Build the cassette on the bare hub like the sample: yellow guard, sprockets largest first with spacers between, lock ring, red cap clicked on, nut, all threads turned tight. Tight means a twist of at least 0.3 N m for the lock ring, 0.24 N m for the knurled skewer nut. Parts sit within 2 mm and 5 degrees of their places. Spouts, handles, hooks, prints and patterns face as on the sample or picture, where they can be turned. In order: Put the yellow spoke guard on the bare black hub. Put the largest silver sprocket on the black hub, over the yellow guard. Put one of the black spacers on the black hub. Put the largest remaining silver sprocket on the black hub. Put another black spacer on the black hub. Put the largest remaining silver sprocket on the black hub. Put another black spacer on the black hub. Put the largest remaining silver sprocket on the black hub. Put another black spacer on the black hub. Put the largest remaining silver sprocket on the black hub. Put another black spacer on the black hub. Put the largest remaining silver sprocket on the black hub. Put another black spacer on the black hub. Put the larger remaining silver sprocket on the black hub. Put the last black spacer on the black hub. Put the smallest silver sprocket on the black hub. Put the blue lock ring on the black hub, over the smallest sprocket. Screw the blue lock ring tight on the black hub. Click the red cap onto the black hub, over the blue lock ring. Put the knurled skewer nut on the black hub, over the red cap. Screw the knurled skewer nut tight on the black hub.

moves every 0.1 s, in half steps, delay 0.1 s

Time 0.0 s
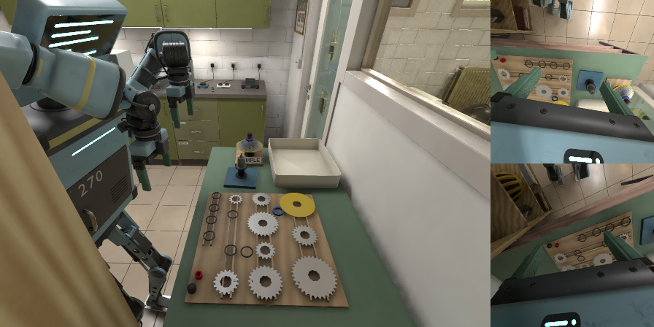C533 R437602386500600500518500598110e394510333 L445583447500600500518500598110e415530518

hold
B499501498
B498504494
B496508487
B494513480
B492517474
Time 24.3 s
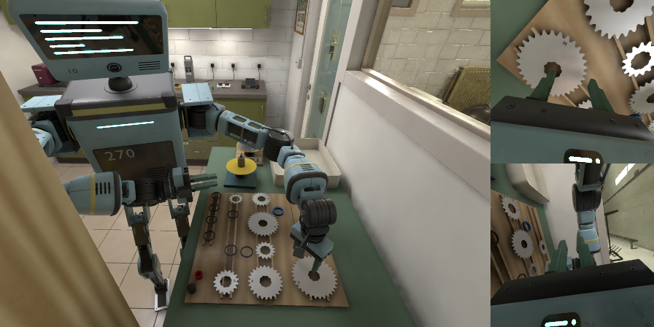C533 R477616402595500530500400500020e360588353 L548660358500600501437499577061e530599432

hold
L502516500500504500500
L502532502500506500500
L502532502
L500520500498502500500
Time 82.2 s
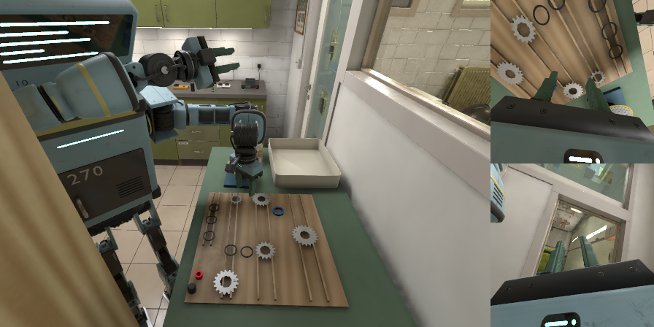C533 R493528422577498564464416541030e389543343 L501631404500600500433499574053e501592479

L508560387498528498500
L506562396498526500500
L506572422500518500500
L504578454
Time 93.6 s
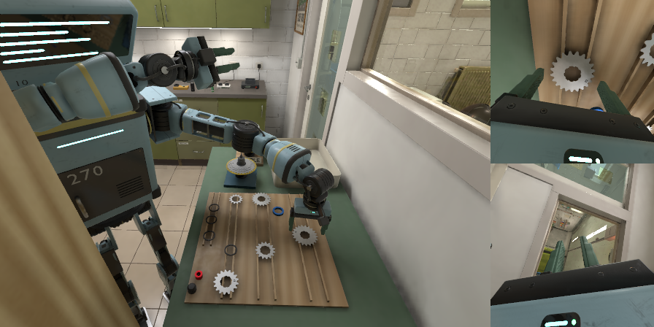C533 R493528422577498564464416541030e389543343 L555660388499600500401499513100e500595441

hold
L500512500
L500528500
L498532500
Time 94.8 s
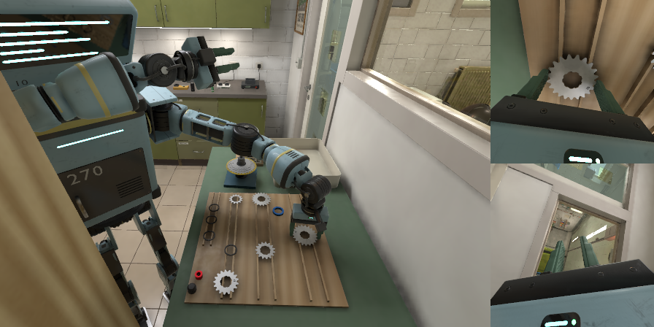C533 R493528422577498564464416541030e389543343 L555666388500600500401500512085e500598440

L500476502
L498446506
L489420521498498500500
L472414540500496500500
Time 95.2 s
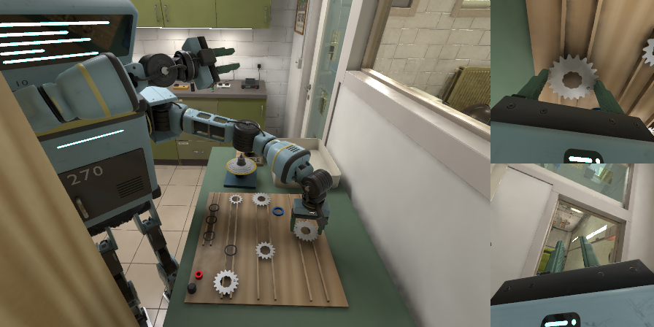C533 R493528422577498564464416541030e389543343 L554656390500600500401500512085e502593446

L459420564500492500500
L450430577500490502500
L444434585500490502500
L441430589500490502500
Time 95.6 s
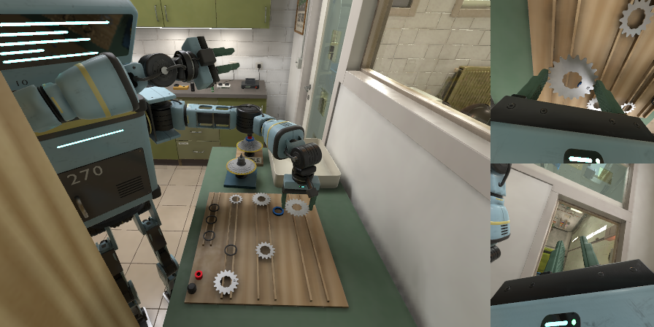C533 R493528422577498564464416541030e389544343 L546642403500600500400501507085e503588465

L439432593500490502500
L437438595500490502500
L433452600500490502500
L431472604500490502500
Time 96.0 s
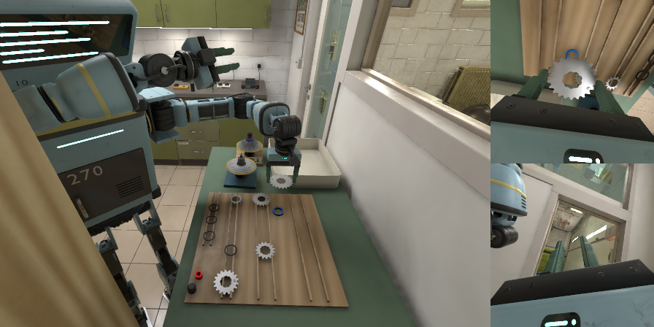C533 R493528422577498564464416541030e389544343 L531628426501600499400501499085e497583495

L430486608500490502500
L428496610502490502500
L428498610502488502500e423506602
L428498608500490502500e413512593
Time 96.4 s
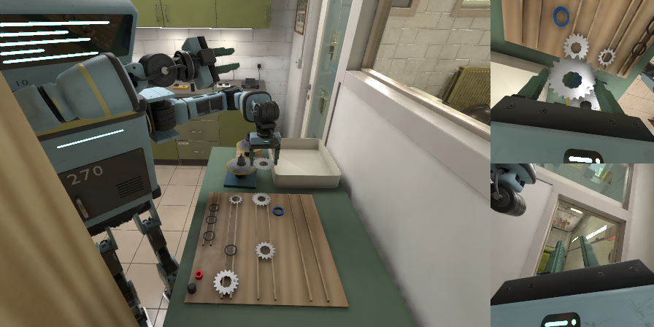C533 R493528422577498564464416541030e389544343 L517627446501600500400501492085e486583512

L428500608500490502500
L428502608500490502500
L437512595500490502500e393512568
L450524575500492500500e410512547
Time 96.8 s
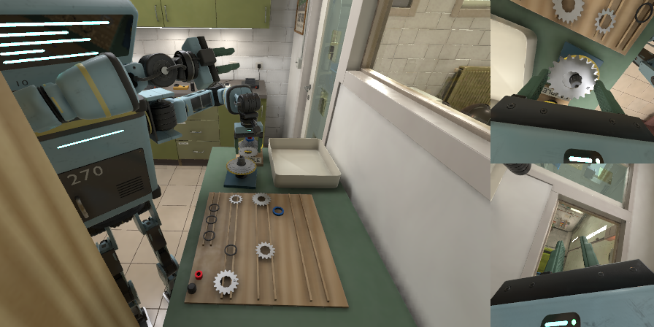C533 R493528422577498564464416541030e389544343 L502627469500600499401500485085e465585532

L470538546e437508529
L487544521e469502512
L498544506e492502502
L500536500
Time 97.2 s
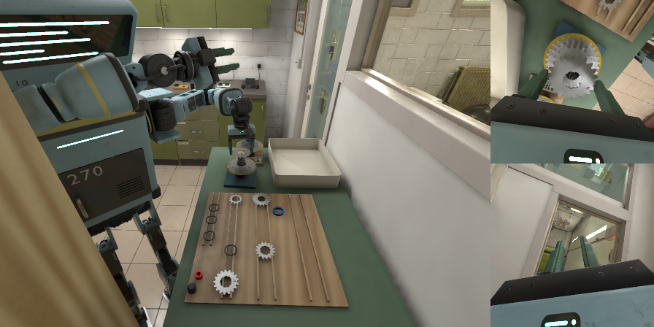C533 R493528422577498564464416540030e389544343 L496635477500600500402500482085e451587539

L500522500500500500500
hold
hold
hold
L500502500
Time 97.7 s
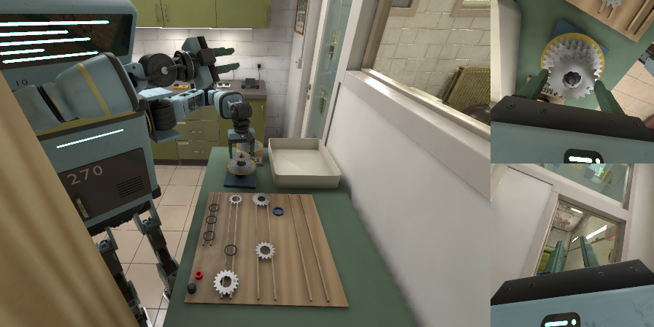C533 R493528422577498564464416541030e389543343 L497639477500600500402500482085e451587539

L500504498
L500506500
L500508500
L500512500
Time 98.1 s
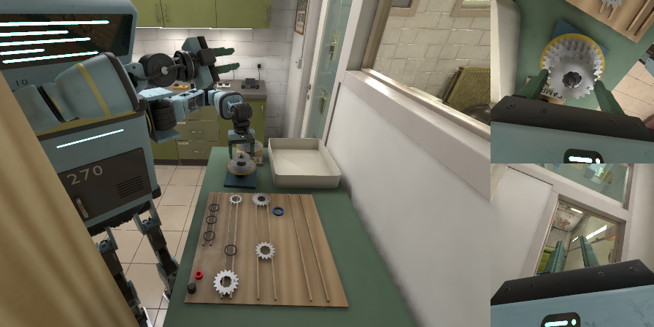C533 R493528422577498564464416541030e389543343 L497641477500600500402500482085e451587539

L500512500
L500510500
L500510500
L498512500
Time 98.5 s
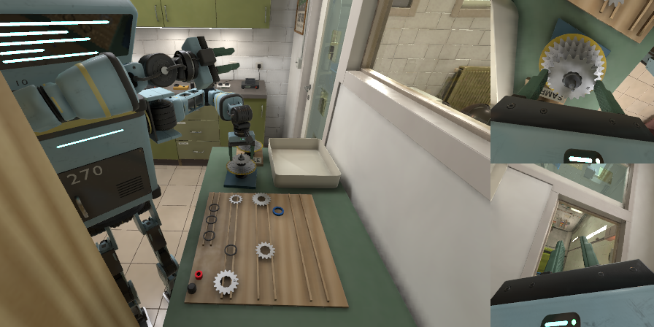C533 R493528422577498564464416541030e389543343 L497643477500600500402500482085e451587539

L500512500
L500512500
L500510500
L500510500
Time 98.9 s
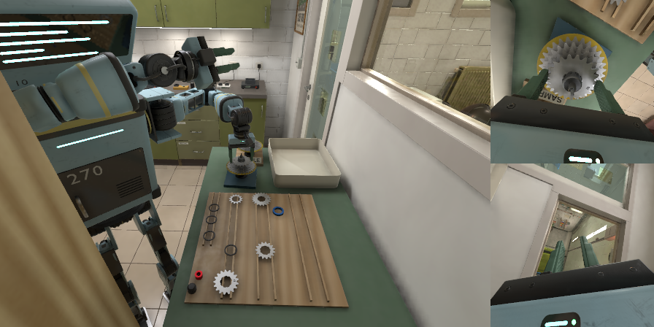C533 R493528422577498564464416541030e389543343 L497646477500600500402500482085e451587539

L500512500
L500512500
L500510500500500500512e498508500
hold
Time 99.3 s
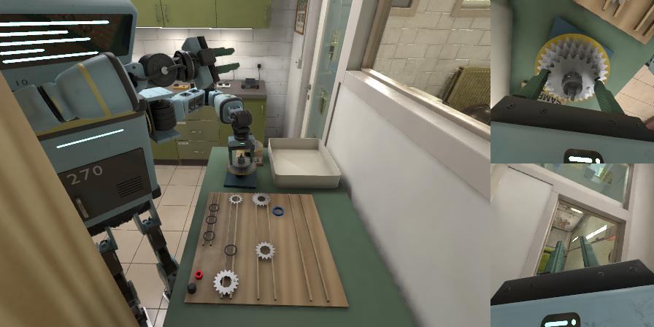C533 R493528422577498564464416541030e389543343 L497648477500600500402500482085e451586539

hold
hold
hold
hold
L500474500
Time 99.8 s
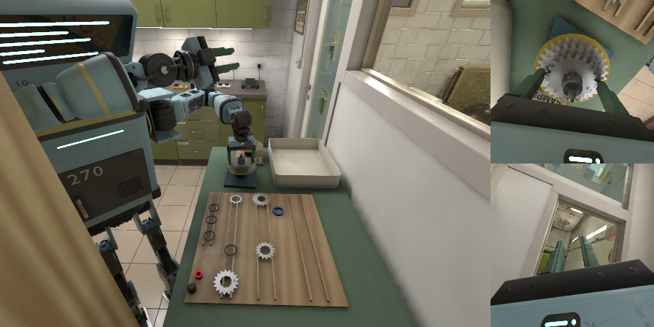C533 R493528422577498564464416541030e389543343 L497648477500600500402500482097e451587539

L500446500
L500428498
L504420492500500500481e514502495
L512428465500502500500e547502479
